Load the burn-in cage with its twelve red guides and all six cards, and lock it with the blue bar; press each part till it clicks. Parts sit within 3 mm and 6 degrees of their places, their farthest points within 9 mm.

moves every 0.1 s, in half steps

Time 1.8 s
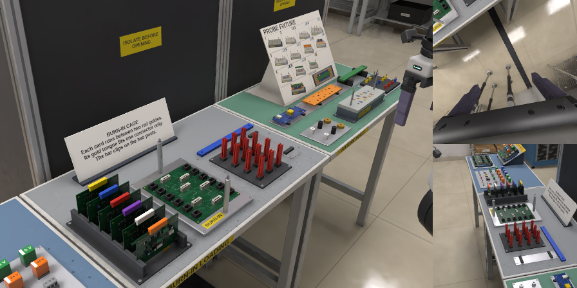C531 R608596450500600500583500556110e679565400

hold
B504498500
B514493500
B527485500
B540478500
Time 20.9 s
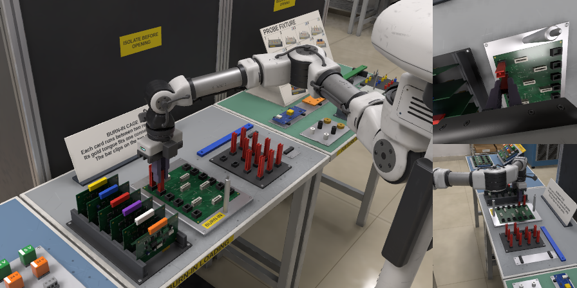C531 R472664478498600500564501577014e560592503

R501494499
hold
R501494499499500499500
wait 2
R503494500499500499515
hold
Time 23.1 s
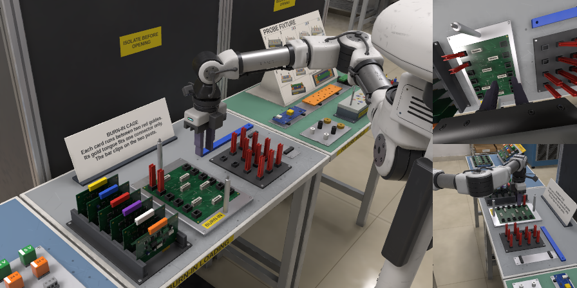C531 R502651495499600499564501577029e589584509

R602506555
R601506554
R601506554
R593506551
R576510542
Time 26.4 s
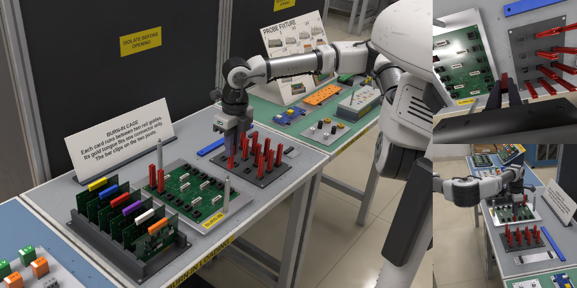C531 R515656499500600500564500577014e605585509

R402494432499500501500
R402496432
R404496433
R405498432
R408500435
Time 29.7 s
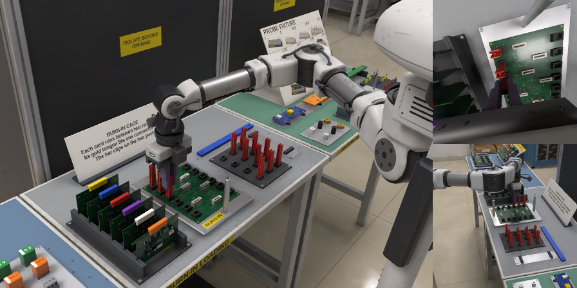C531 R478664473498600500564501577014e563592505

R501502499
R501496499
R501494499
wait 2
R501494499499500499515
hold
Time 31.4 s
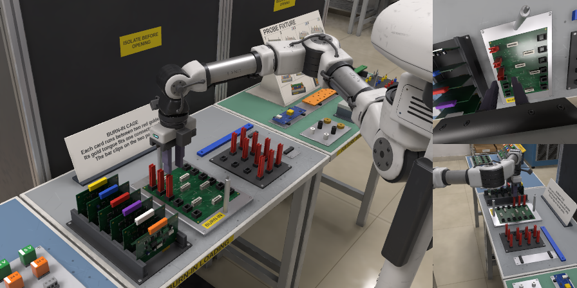C531 R482651475499600499564501577029e568584506

R594482547
R604498551500500500500
R604504551
R604508551
R604508551
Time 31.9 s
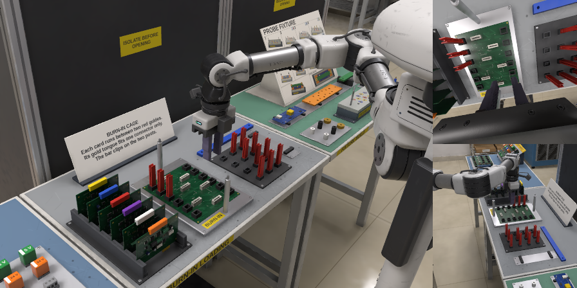C531 R507649487499600499564501577029e596582509

R607508551
R605508550
R604508551
R594512547
R576518539
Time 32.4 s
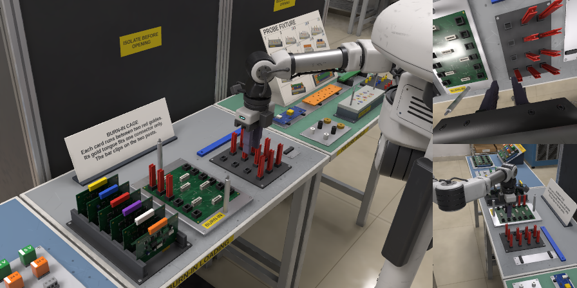C531 R533651500499600499564501577029e624584504

R551520523
R524520511
R506514503501500499500
R497510500
hold
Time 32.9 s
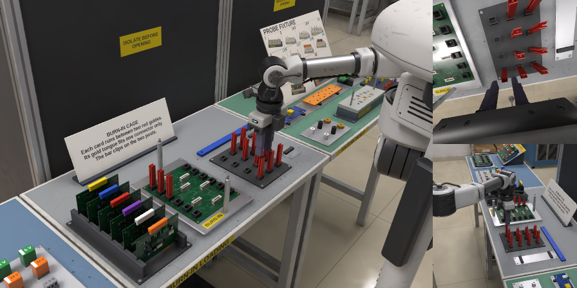C531 R539656503499600500564501577029e630585502

hold
hold
R500522497
R500542497
R500550497
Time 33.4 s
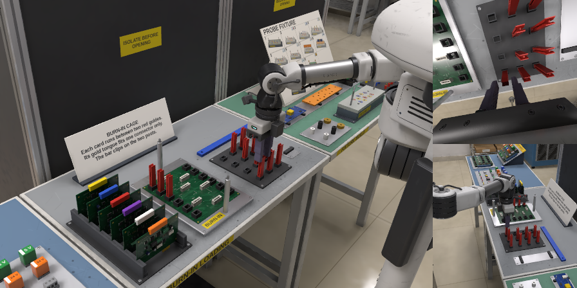C531 R539661503499600500564501577029e629587503

R500540500
R500524500501500499500
R500510500
hold
R500500500500500500471
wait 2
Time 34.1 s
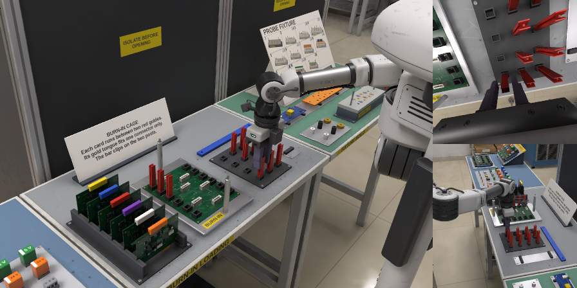C531 R539665503500600500564500577029e628590503

hold
hold
hold
R500496500
R496480498
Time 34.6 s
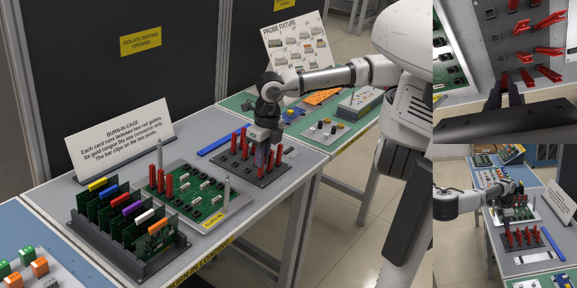C531 R539665503500600500564500577014e628590503

R489462494
R461454476
R434460457
R412474445
R402486440
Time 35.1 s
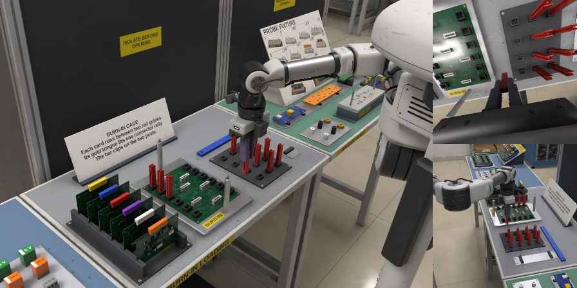C531 R525656494500600500564499577014e617585507

R401494436499502501500
R400496435
R401496436
R399496438499500501500
R399498438
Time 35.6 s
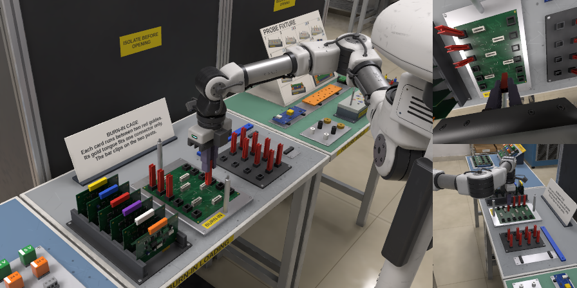C531 R500655478500600499565501576014e588585509

R402500438
R419506447
R438512459
R464518479
R485518492
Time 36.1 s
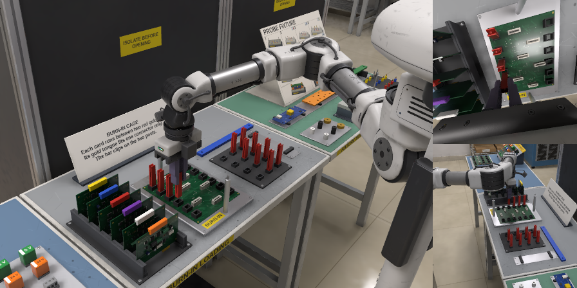C531 R484657468500600499565501576014e567587506

R499514501
hold
hold
R501500499
hold
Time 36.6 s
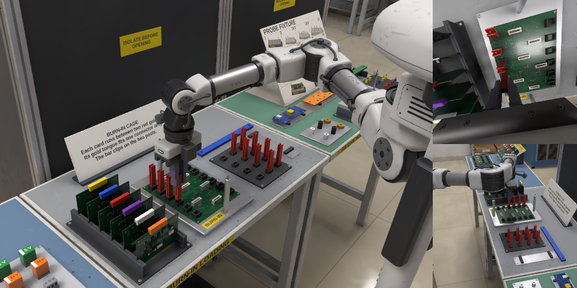C531 R485659468499600499565501576014e567588506

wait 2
R500504500
R501508499
R500514497499500501500
R499518499
R500520500
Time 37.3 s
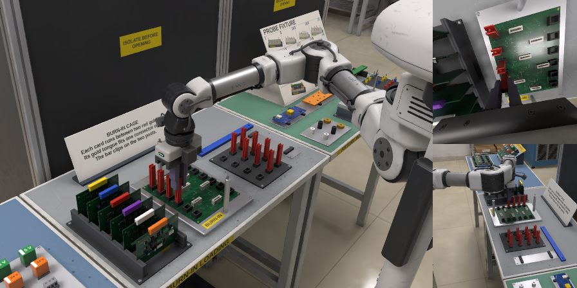C531 R485660468499600498565502576014e567589506

R500524500
R500524500
R500522500
R500530500500500500500
R500538500
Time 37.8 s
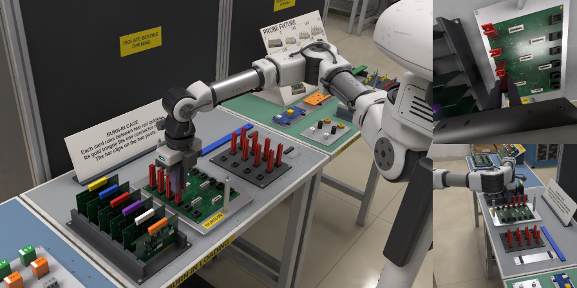C531 R485663468498600499565502576014e567591506

hold
hold
hold
hold
R501522499
R501512499
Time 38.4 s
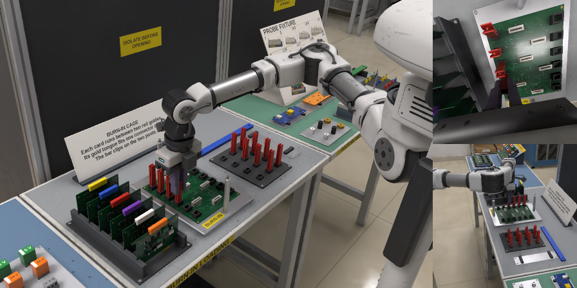C531 R484664468498600500565501576014e566591506

R501504499
R501496499
R501494499
hold
hold
R501494499499500499515
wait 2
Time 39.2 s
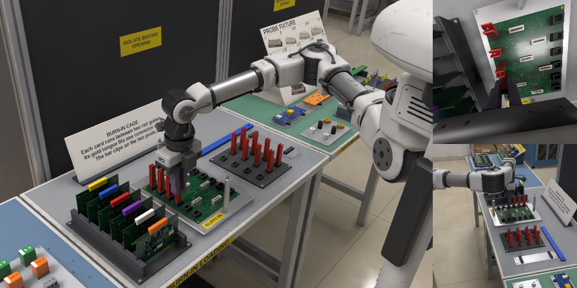C531 R484664468499600500564501577014e567591506

hold
hold
hold
R499490501
R500472500
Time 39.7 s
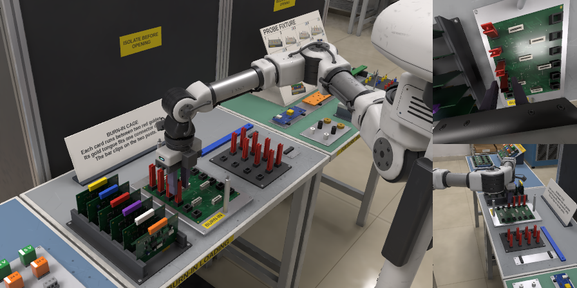C531 R485663468499600499564501576029e567590506

R503450506
R509436516
R521438538
R535456565
R549478586
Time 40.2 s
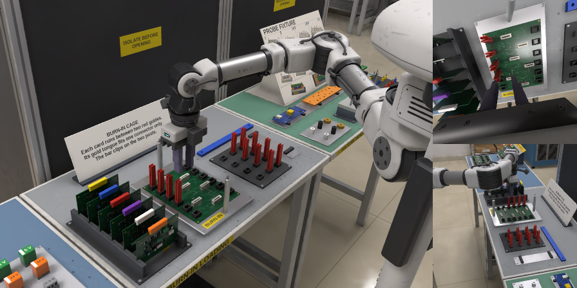C531 R488650475499600499564501576029e574584507

R552494596
R554502597
R554506597
R555506599
R555508599
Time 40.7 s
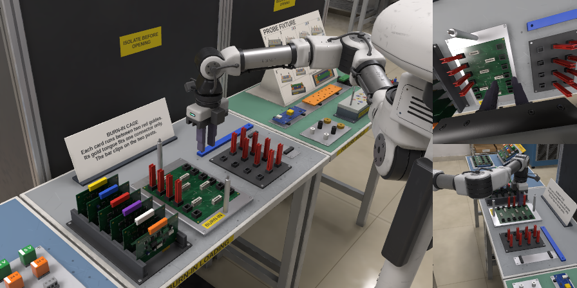C531 R501649499499600499564501576029e592585509

R554508597
R554506597
R554506597
R554508597501500499500
R547512587
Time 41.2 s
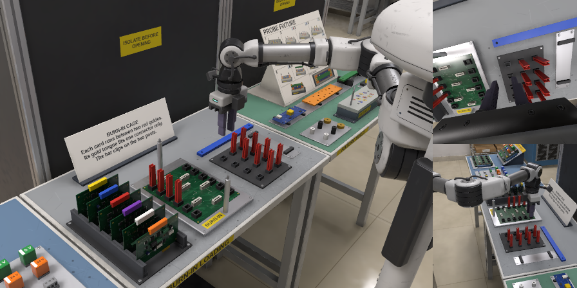C531 R515651523499600499564501576029e605587509

R539516570
R525520545
R512520522
R501516504
R499508499
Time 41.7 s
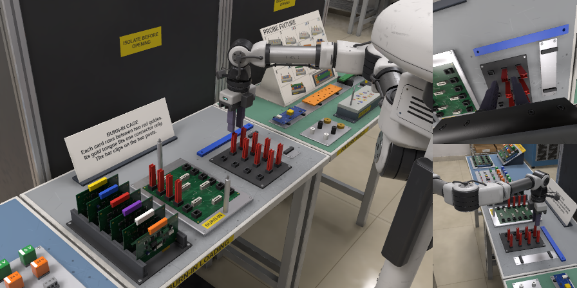C531 R520655534499600500564501576029e608589509

hold
R500500500
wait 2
R501520499500498500500
R500540497
R500550497
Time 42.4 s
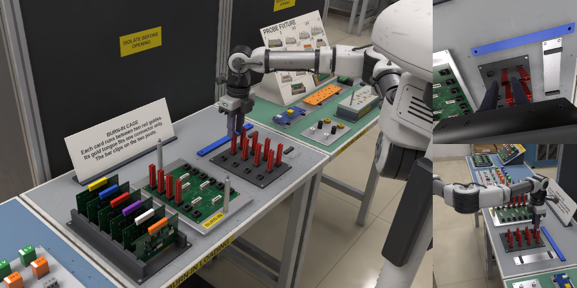C531 R520661534500600500564500577029e608591509

R499542499
R500524500
hold
R500500500
R500500500500500500471
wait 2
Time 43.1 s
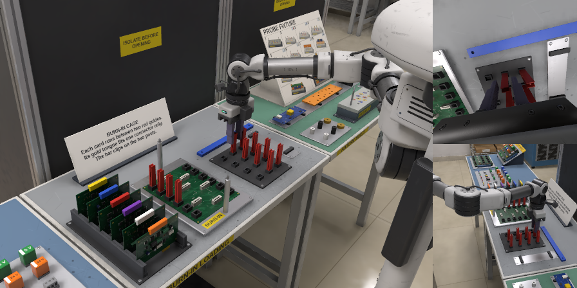C531 R520665533500600500564500577029e607594510

hold
hold
hold
R500498500
R500484497
R496468490
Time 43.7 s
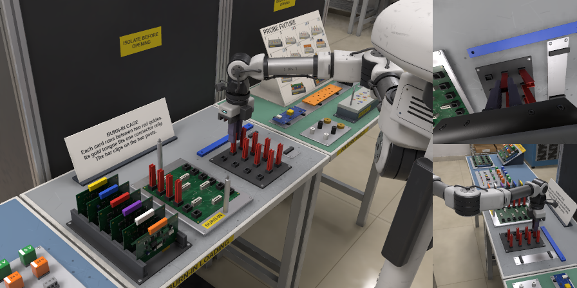C531 R520664533500600500564500577014e608594509

R485460465
R473464438e487486501
R463474418
R459482408
R458486403
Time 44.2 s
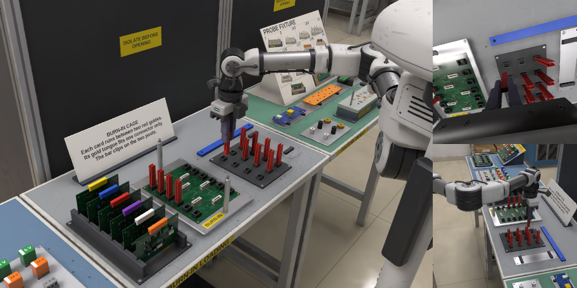C531 R514656518500600500564500577014e604590510

R459488402
R459488402
R459490402
R458490403
R456488402
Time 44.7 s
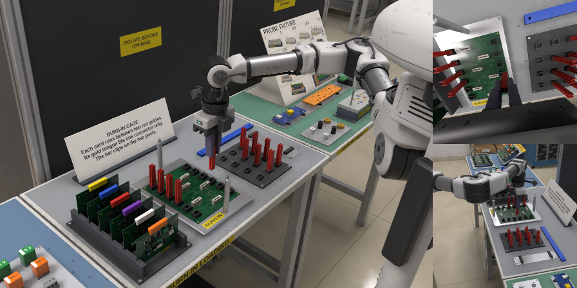C531 R504654493500600500564500577014e593587510

R456488402
R458490403
R458496403
R462504408
R469520428
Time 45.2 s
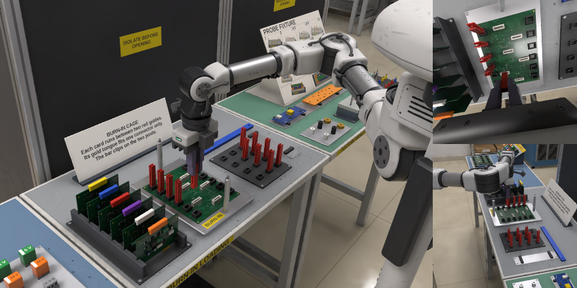C531 R493652469500600500564500577014e576585508

R480532451
R490532477
R496524493
R500514500
hold
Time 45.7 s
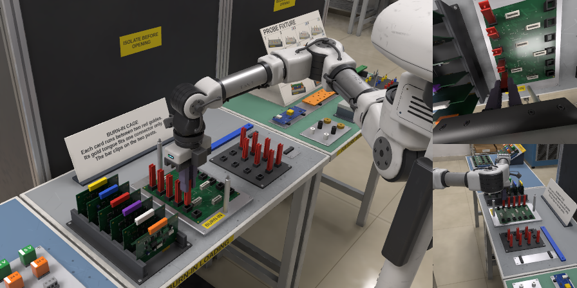C531 R491658463500600499564501577014e570588507

R500504500
hold
hold
hold
R500506500
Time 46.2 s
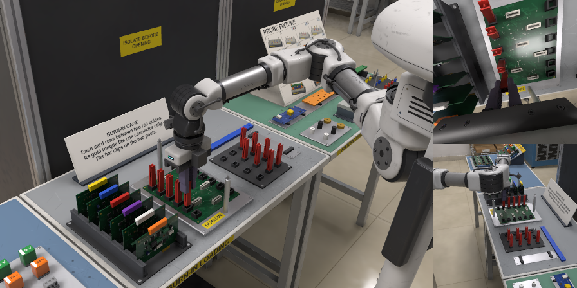C531 R491659463500600499564501577014e570588507

R499514501499502501500
R500522500
R500524500
R500524500
R500522500
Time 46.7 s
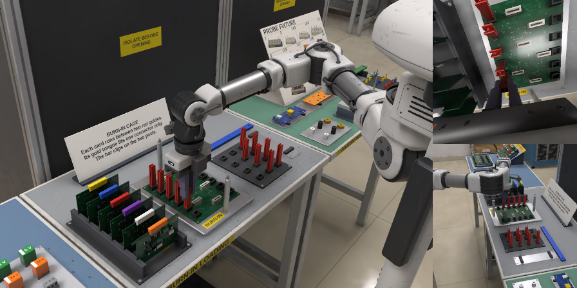C531 R491663463499600499564501576014e570591507

R500528500
R500534500
R500534500
hold
hold
R500522500
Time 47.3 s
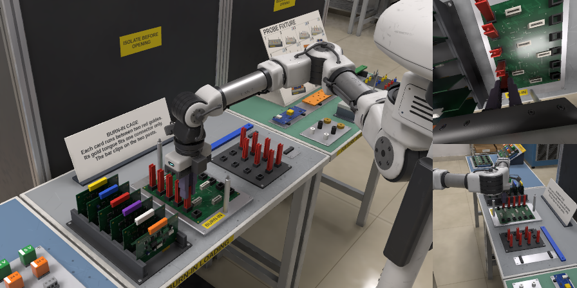C531 R491663463499600500564501576014e570591507

R500512500
R500502500
R500496500
R500494500
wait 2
R500494500499500499515
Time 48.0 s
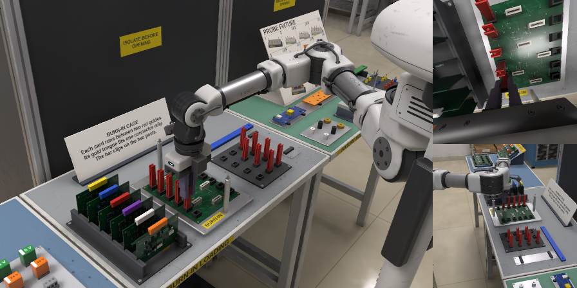C531 R491663463499600499564501577014e570591507

hold
hold
hold
hold
hold
R500492500
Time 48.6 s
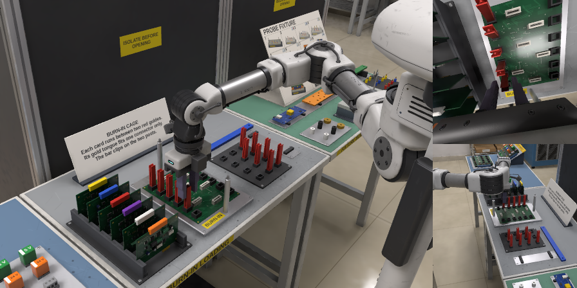C531 R491662463499600499564501577029e570590507

R500472500
R504456507
R511450517
R525458539
R540472564
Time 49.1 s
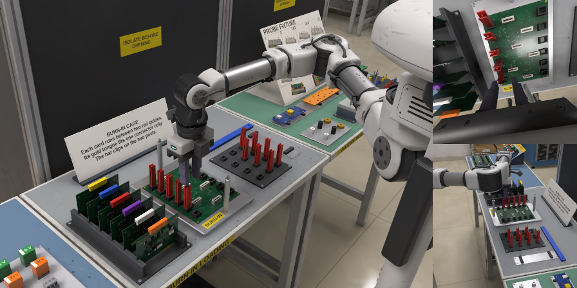C531 R493653466500600499564501577029e574585507

R552486583
R557496592
R558500593
R558502593
R558502593
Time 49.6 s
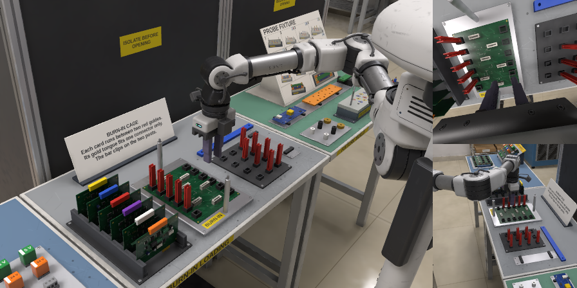C531 R506651488499600499564502577029e595585510

R557502595
R557502595
R558502593
R558502593503500500500
R557502592
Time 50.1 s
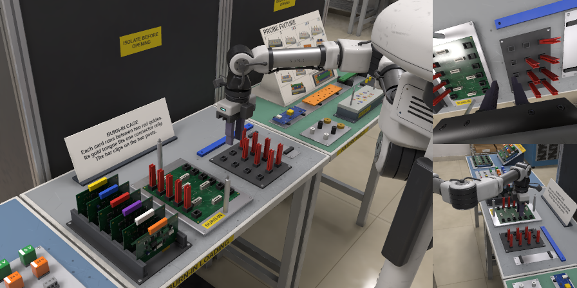C531 R520651512499600499564501577029e611586508

R550506581
R541514566
R526518544
R512518522
R503514506
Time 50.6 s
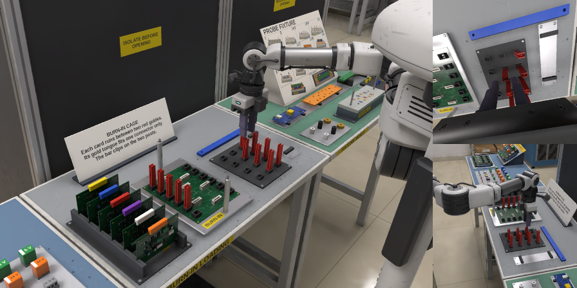C531 R529654526499600500564501577029e618589507

R500508500
hold
hold
hold
R500502500
hold
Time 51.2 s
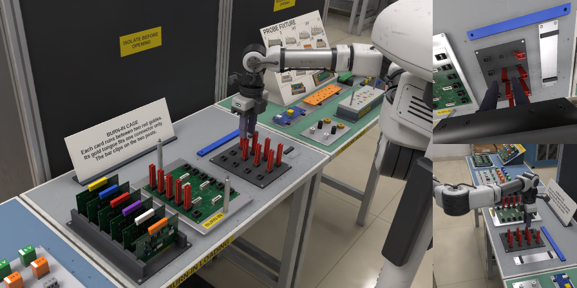C531 R529656527499600500564500577029e618589507

R499502499
hold
hold
hold
R501520499
R500540497
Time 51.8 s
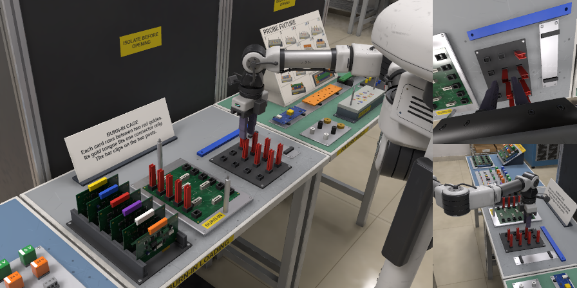C531 R529657526499600500564500577029e618590507

R500550497
R500542500
R500524500
R500508500
hold
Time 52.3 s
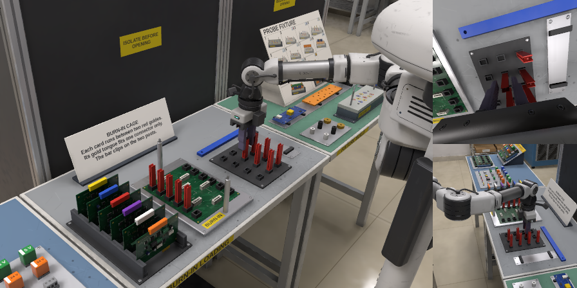C531 R529665526499600500564501577029e618594507

R500500500500498500471
R500500500
hold
hold
hold
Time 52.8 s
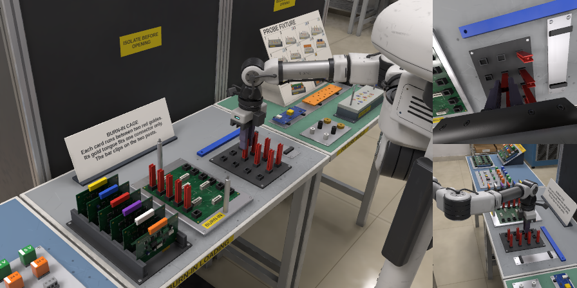C531 R529665526499600500564500577014e618594507

hold
R499496499
R497482494
R492464485e497490500
R478458455
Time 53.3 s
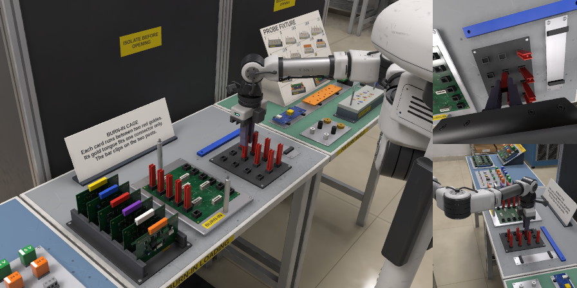C531 R528661524499600500564500577014e618592507

R464462425
R453474405
R449482397
R449486394
R449488394
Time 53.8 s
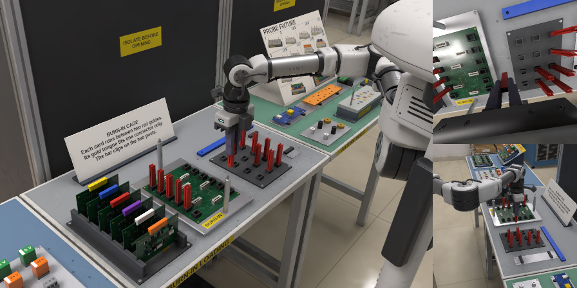C531 R517655500499600500564500577014e609588509

R448488393497500500500
R447488391
R448488393
R449488394
R449494394
